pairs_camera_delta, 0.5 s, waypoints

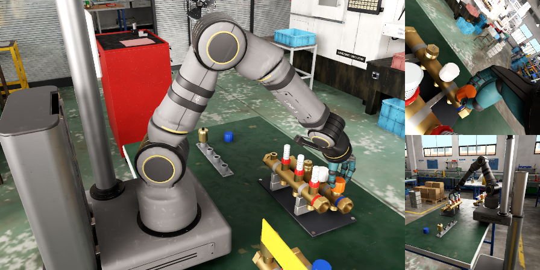R 355 120 865, 3 89 46, 84 -27 47, 27, tips 12 17 104, 20 56 106, 6 57 105. Base. Camera 620, -4 -89 -46

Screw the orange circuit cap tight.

position x=-1 y=+3 z=-1 rotation rx=+0.5 ry=+27.7 rz=+14.2 grip=-14 thumb thumb_x=+3 thumb_y=+24 thumb_z=-7 index index_x=-2 index_y=-14 index_z=-4 middle middle_x=-1 middle_y=-13 middle_z=-6 | base forward=+0 left=+0 turn_left=+0.0
